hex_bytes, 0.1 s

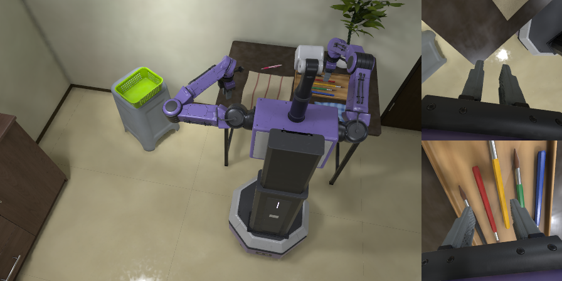R 607 1368 1316, 0 100 0, -26 0 -96, 57. L 35 1305 1138, 0 100 0, 40 0 -92, 27. Base. Camera 2186, -3 84 54, 100 4 0

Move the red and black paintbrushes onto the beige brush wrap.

80B8017FB8008008006528087FB802800800800B6C7F580084E
